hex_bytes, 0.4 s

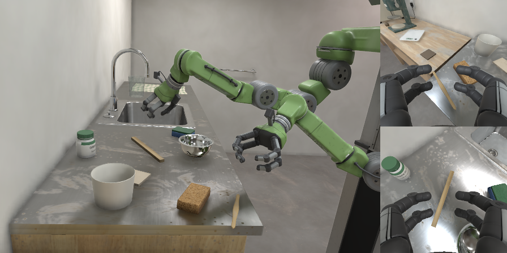R -116 292 1052, -46 82 33, 58 0 81, 41, tips 18 -29 131, 18 28 131, -18 28 131, -18 -28 131. L 179 312 706, -63 47 -62, -70 0 71, 41, tips 18 29 131, 18 -28 131, -18 -28 131, -18 28 130. Camera 454, 2 30 95, 100 -8 0

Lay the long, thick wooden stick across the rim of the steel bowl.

6ED804986800800800AC48008008008008008008008008008008008006568088E4800800800ABC800800800800800800800800800800800800
